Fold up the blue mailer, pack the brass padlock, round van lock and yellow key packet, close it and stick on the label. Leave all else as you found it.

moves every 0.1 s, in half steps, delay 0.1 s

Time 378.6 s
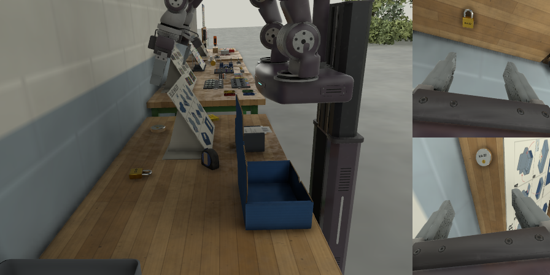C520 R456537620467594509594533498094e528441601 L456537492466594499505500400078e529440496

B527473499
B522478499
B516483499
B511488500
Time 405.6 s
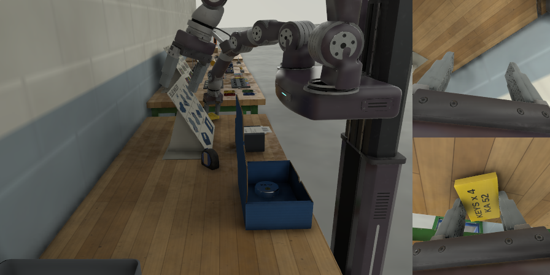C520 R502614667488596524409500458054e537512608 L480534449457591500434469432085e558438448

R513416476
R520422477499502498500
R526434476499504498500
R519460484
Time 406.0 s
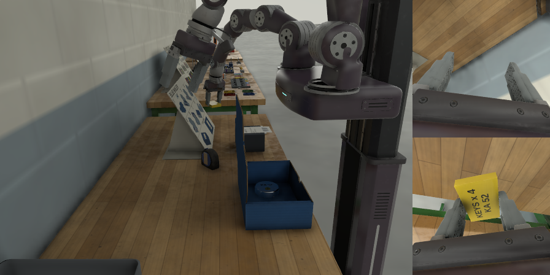C520 R505599663489596525409500459054e538497607 L480534448457591500434469432085e558438448

hold
R503496496
hold
hold
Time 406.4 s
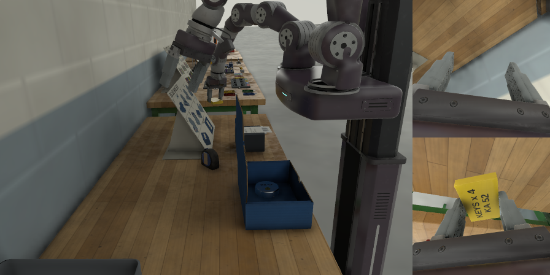C520 R507596662490597524408500460054e539491605 L480534449457591500434469432085e558438448

B495503500
B487508500
B478513500
B469518500
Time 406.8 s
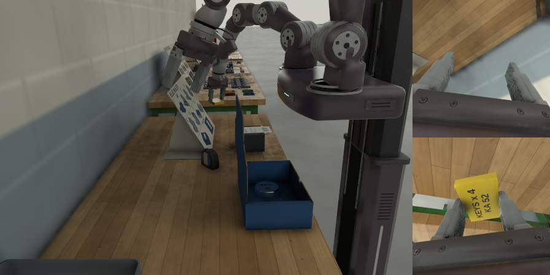C520 R510596660490597524408500460054e542491604 L483535447458591500434469432085e561438446

B462523500
B456527499
B450530499
B447532500
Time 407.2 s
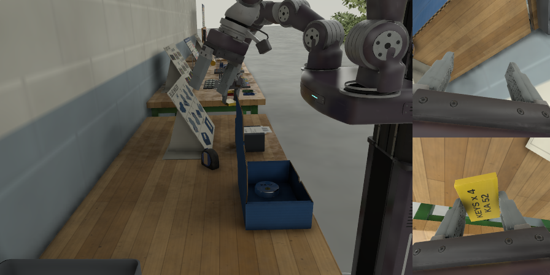C520 R529596648490597524408500460054e558491594 L502534435457591500434469432085e577438436

B445533500
B443534500
R502496499 B445533500
B447532499
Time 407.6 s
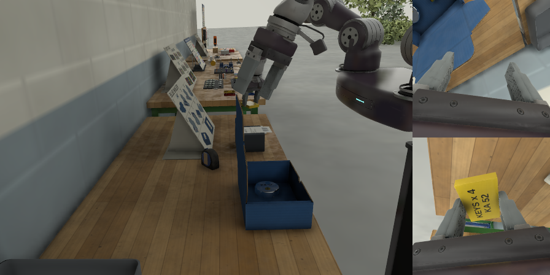C520 R556596631490597524408500460054e588491575 L529534418457590500434469432085e607438417

B451529499
B457526500
B463522500
B472517500
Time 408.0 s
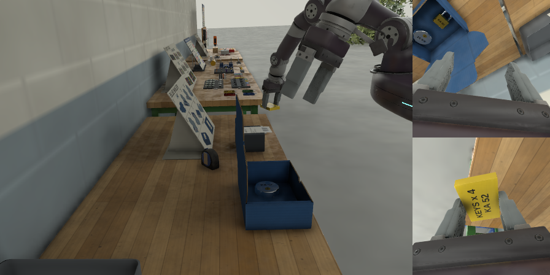C520 R574596620489596524408500460054e604491565 L547534407457590500434469432085e622438407

B480512500
B489507500
hold
hold
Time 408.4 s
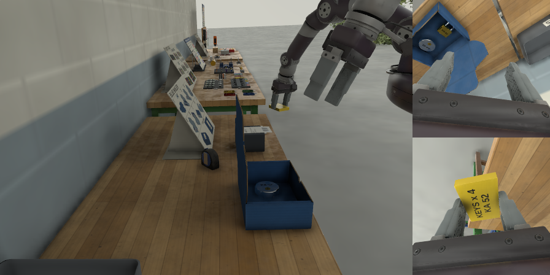C520 R581595615489596524408500460054e613491559 L555534402457590500434469432085e631438401

hold
hold
hold
R488494448500472500500
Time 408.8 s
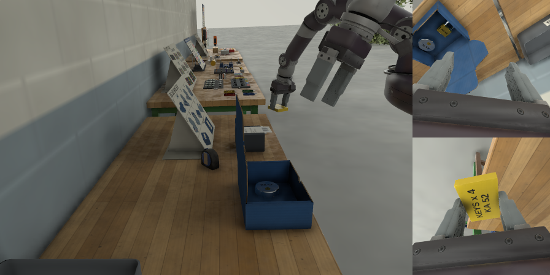C520 R581596616490596524408500460054e613491559 L553534402457591500434469432085e631438401

R470496401500446500500
R464496387500438500500
R465496386499434498500
R467498385499434498500
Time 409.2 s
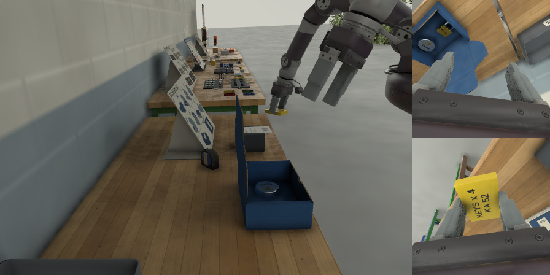C520 R573595593481596518435501424054e609483551 L553534402458591500434469432085e631438401

R467498385498436501500
R467496385498436501500
R467496385498434501500
R467496385497434499500
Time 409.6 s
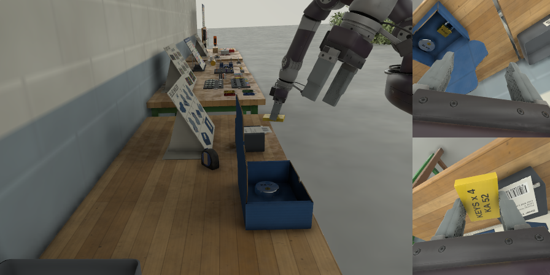C520 R566595568474596506479501402054e606480539 L554534402457591500434469432085e631438401

R466496383497436499500
R468496382498436501500
R469496384498434501500
R470496386498436501500
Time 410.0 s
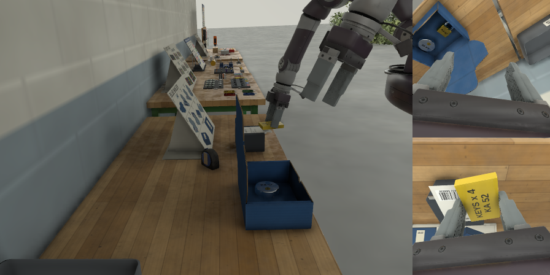C520 R558595543475597493527500404054e603479527 L553534402458591500434469432085e631438401

R469496384498436501500
R471496383498434501500
R471496383500434500500
R472496385498436501500
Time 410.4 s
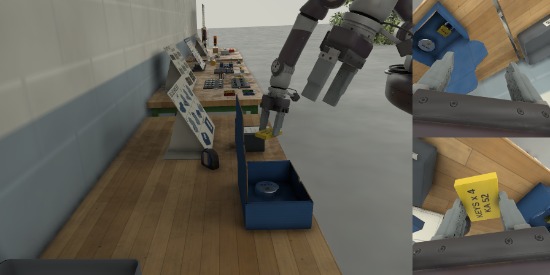C520 R553595521481597484565500424054e599480518 L554534402457590500434469432085e631438401

R474498386498436501500
R479500386498442501500
R481500387498450501500
R485502385498456501500
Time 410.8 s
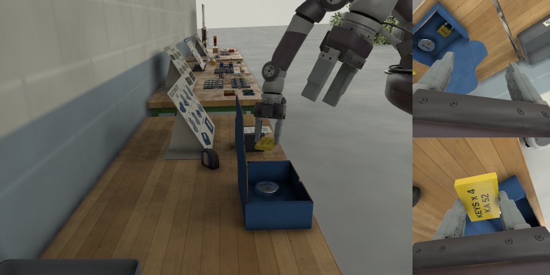C520 R547595496490597477592500461054e593482505 L553534402457590500434469432085e631438401

R489502383498458501500
R491502384498460501500
R493504393497462499500
R495502434498478501500
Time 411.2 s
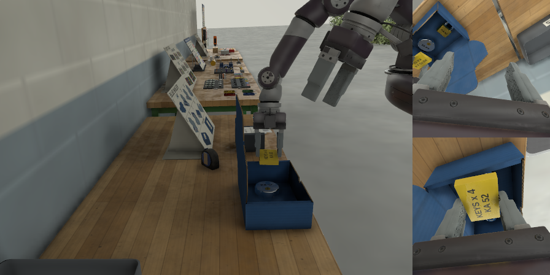C520 R544596469499597475600499495054e588487488 L554534402457590500434469432085e631438401

R500500478498492501500
R503498496
hold
hold
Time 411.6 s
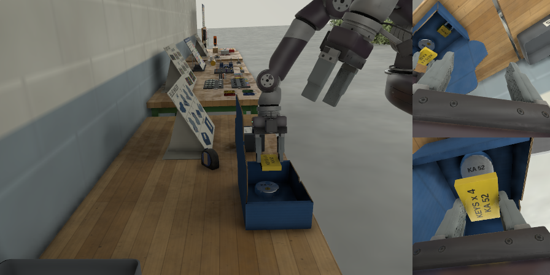C520 R544596466500596474600500499054e588487487 L554534402457590500434469432085e631438401

hold
R501498502
hold
hold
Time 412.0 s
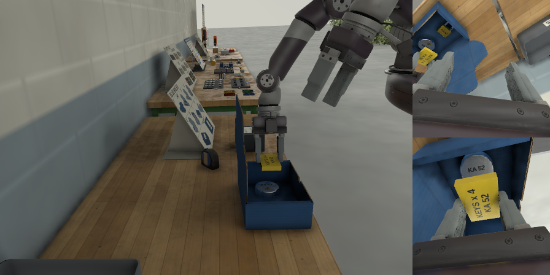C520 R544596466500597474600500498054e588487487 L553534402457591500434469432085e631438401

R503500501
hold
hold
R500520496
R498544492
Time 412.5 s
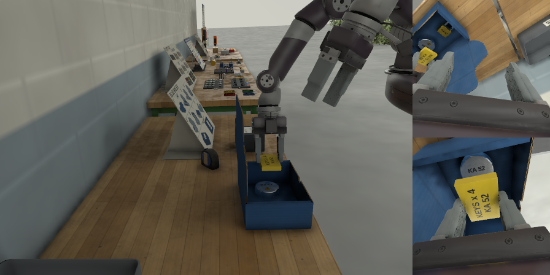C520 R543597466500597474600500498054e587489486 L554534402457590500434469432085e631438401

R497562495
R500570500
R501552502
R503530501
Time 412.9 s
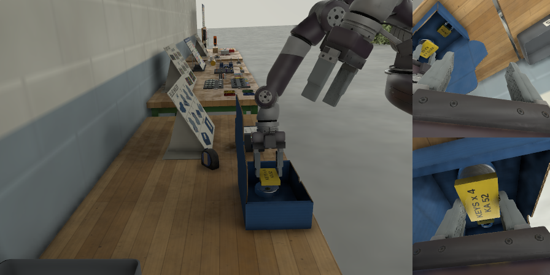C520 R543610465501597474600499499054e585499486 L553534402457590500434469432085e631438401

R503518501
R503516501
R501512502
hold
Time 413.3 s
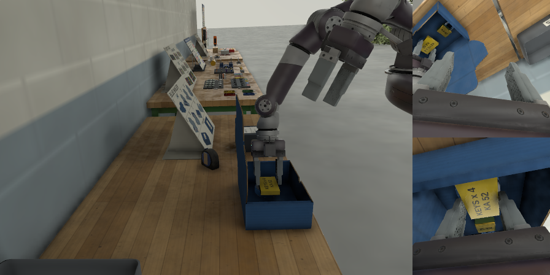C520 R543614465500596473600500499054e584503486 L554534402457590500434469432085e631438401

hold
hold
R503506501503502501517
R503494501505502502500 L501506502498502501493
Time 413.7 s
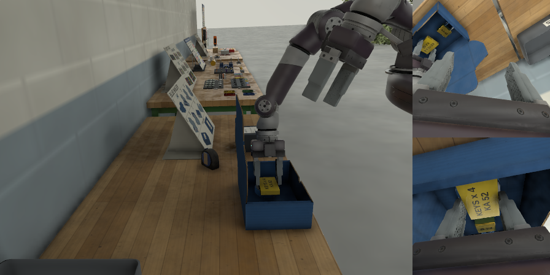C520 R543615465500596473600499498059e584504486 L554534402457590500434469432085e631438401

R503452505525502506500 L500540504495516503500
R508410512541504511497 L500576509489530505492
R514406524534504519500 L502594508486536507500
R522426545516504524490 L503598510484536508493
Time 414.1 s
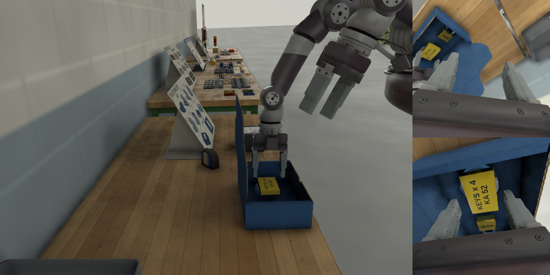C520 R544603467493599492600507497068e589486481 L552546403456590501425464445072e621443402

R531452574505502533500 L501596515484536508500
R536470594502500541493e544448550 L499594516484536508494
R542476602504500549500e539464554 L500596513481536507500
R542476597507500548500 L501598511481536507493
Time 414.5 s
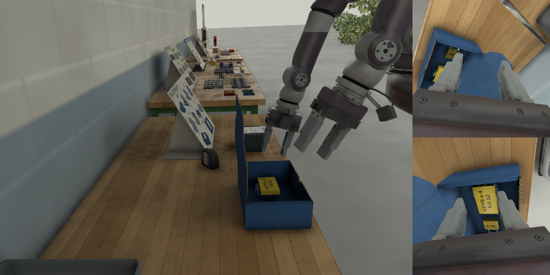C520 R549594481470595496595530496052e597476487 L552566405453588503416456469059e609452403

R528482564508500530500 L501598511484536508500
R509492523501500511500 L497588508488534508500
R489494514486500498500 L487548495507522501500
R475486523470498492500 L476504483530508492500
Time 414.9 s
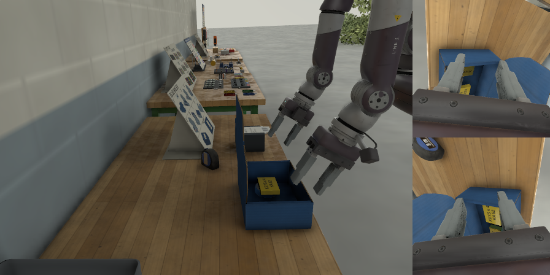C520 R555590494449586497586551497052e602473495 L551587408450586505414450498052e594470404

R473480531460498490500 L471482476540502490500
R470480530455498488500 L466478474545500487500
R467480529453496485500 L464478475548502484500
R466482521465490477500 L464480480534510475500
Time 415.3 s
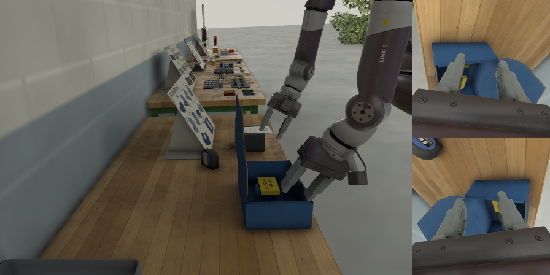C520 R548587499455585472589543485052e595471510 L544586403456585530410457489052e589471389

R465484515479484470500 L464484486519516466500
R461484512485480465500 L461486488513520463500
R455486508487476460500 L454486491511524459500
R446488508492478460500 L443488492508522461500
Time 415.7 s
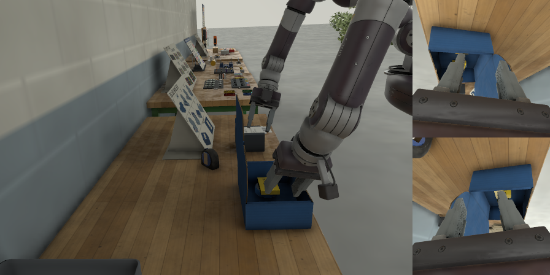C520 R538582503482585450598515490052e585479519 L533582400484585551401485495052e580479381

R429492505499488474500 L428494497500512476500
R428496499503496492500 L429498505497504493500
R463496496 L461498507
R494496496 L493496503
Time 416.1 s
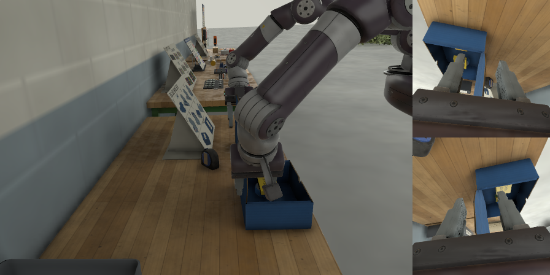C520 R524582504500586449600499498052e579491518 L520581399502586551400501503052e575492382

hold
hold
hold
hold
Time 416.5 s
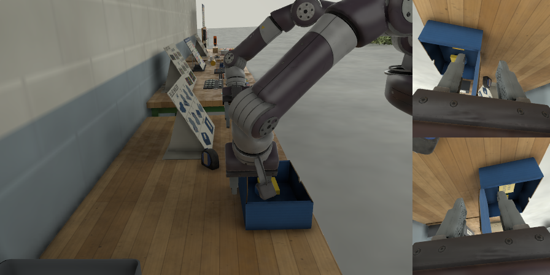C520 R523581504499586449600500498052e578492517 L519580399501586552400500503052e574493383

R499500498 L499500503
R500498500 L499500503
L501498502
hold
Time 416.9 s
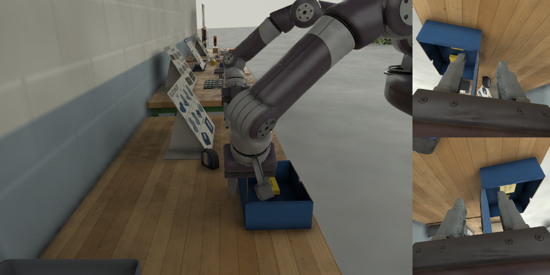C520 R522581504499586448600500498052e578493517 L518581400501586552400500503052e574494383

hold
R502498495498500501483 L504498503502500499484
R499498480494500501500 L504498518506500499500
R498498463487500500478 L505498533512500501467
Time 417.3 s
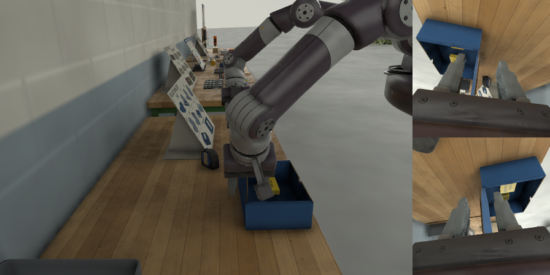C520 R522581502499585447600500498035e578493517 L518581402502584554400500503052e574494383

R496498455485500501500 L504498540515500499500
R498498459485500501481 L504498536515498499460
R500498476 L504498522509498500460
R502498490 L503498507504500500469
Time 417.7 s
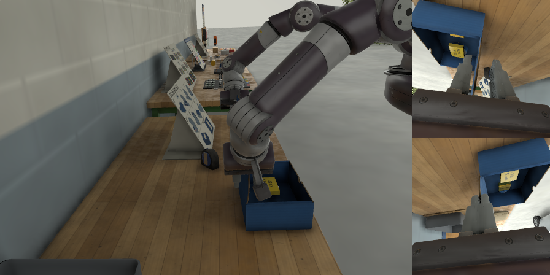C520 R521581494499579439600500498002e577496515 L518581409502579561400500502012e573496385

hold
hold
hold
R505498496498504501500 L503498501499494503500
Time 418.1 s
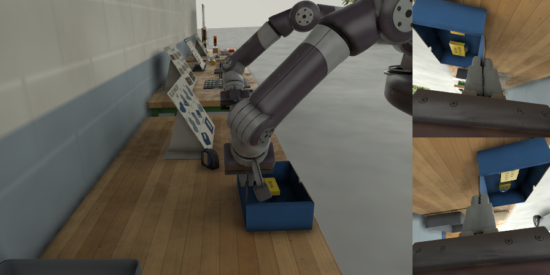C520 R521581494499579439600500498002e577496515 L519581409502579562400501503006e573496384

R517498494496528502500 L517498503499472503500
R532498489496554502500 L532498507501446502500
R540498486496566502500 L541498511501434502500
R536498483496566502500 L540498514501434502500
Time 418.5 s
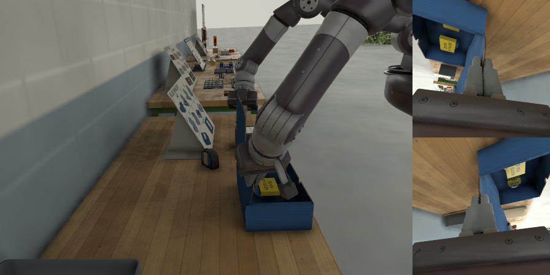C520 R525582493481579441595501470002e580486515 L522581409483578560403499474006e576486384

R532498478497564504500 L536498520500436500500
R530500475495562504500 L534500524502438499500
R529500473495562504500 L533502527504438503500
R528502471495562507500 L532502529504436505500
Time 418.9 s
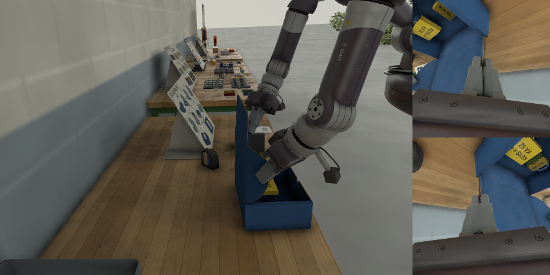C520 R532582489449577461563503422002e588473507 L530581413450576542433497426006e583472392

R527504467493562508500 L532504529505436506500e505494571
R525504468494560510500 L527506529504438509500
R520506468493558512500 L523508529505438511500
R520508468492556515500 L522510527507442514500
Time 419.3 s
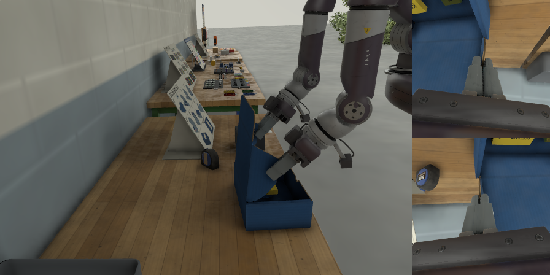C520 R537583483430571489517502402002e590474490 L535582419431571514478498403006e585473410

R524512475492542524500 L526514521508456525500
R527520483495526536500 L530520512506472537500
R527524492499510540500 L529526506504488540500
R525526497502502541500 L527530500502498541500
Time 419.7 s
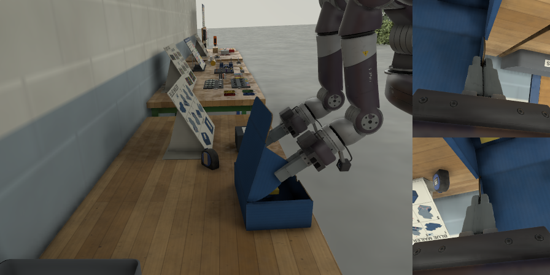C520 R541587479417555503495498400002e589484478 L539586423417555500501501400006e585483423

R521528499502500541500 L524532500500500542500
R520528499503500539500 L522532500501500539500
R515516499503500521500e493566481 L515522499501502521500
Re495518489
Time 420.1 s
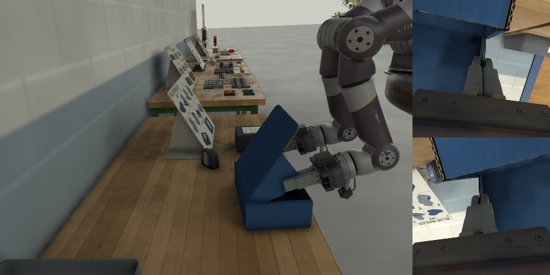C520 R545594479404527503495497400002e589509472 L543592423404528500501502400006e584508430

L506506499499500498500
hold
hold
L502498499500500500500
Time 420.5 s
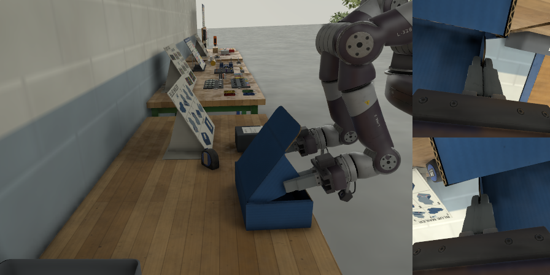C520 R546594479404526504495497400002e587512471 L543592423404527500501502400006e584511430

hold
hold
hold
L502498499500500500500
hold
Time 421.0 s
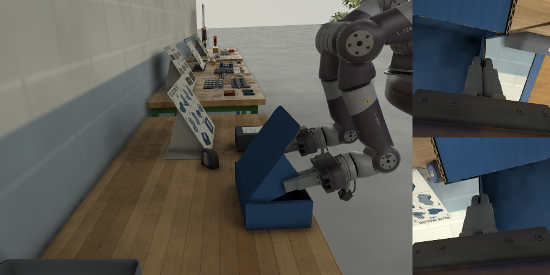C520 R546594479404527503495497400002e587511471 L543592423404528500501502400006e584510430

R501498497503500501500
hold
L502500499501500502510
hold
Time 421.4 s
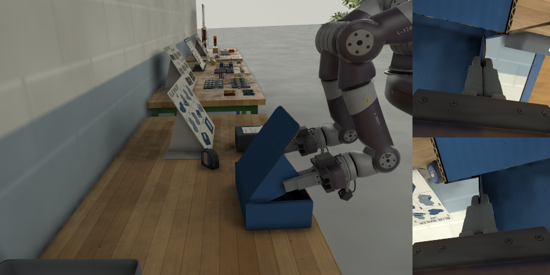C520 R546594479404528503495496400002e587511471 L543592423404528500500502400008e584510430

hold
L521502499
L548510499498498501500
L560512500496498500500
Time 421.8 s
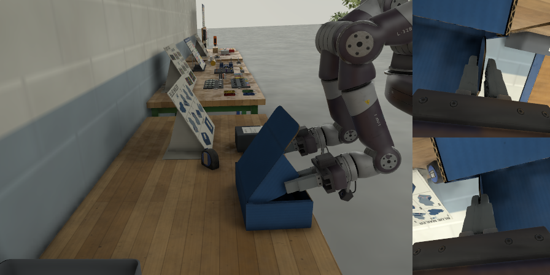C520 R546594479404528503495496400002e587511471 L546593423404527500501502400016e586512433

L558506501495502498503
L541486498489516490500
L521460492478536477500
L507444488475548470500
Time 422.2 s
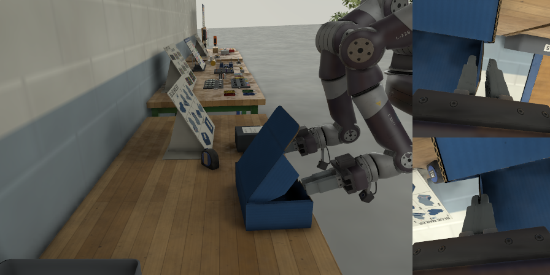C520 R546594479404528503496497400002e587511472 L557592423406534505492494400019e585507429

L507438486475552470505
L507436488475554470500
L510436489475554470500
L512436488472556469500
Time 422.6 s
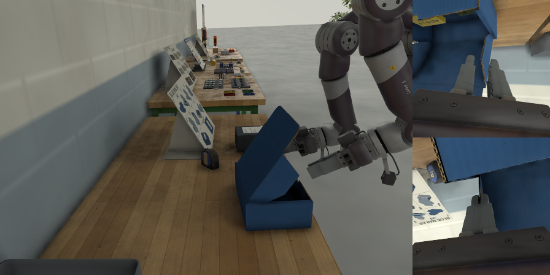C520 R546594479404528503495496400002e587511472 L558579420424557529453481414024e586475402

L513436485474556468507
L512438488475552470500
L506442495474550473500
L494444512476546478513
